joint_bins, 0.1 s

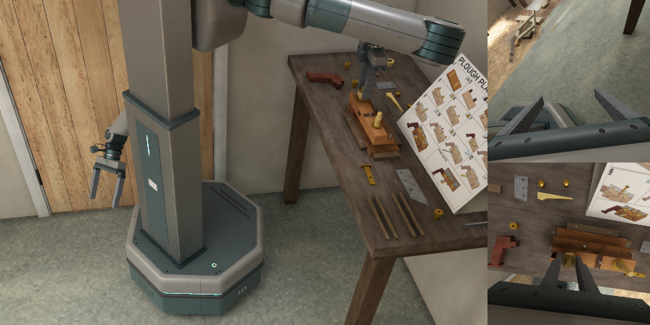R joints 82 72 -105 129 -107 74 94, 422 -378 916, 0 0 -100, -56 -83 0, 33. L joints -5 -6 127 37 128 42 100, -256 251 392, -56 -31 -77, -17 95 -26, 128. Torso joints 794. Base. Camera -848 -1064 1845, 53 51 -67, 71 -70 3

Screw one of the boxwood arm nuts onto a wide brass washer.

125 128 132 128 128 129 171 46 128 128 128 128 128 128 128 255 128 128 128 128
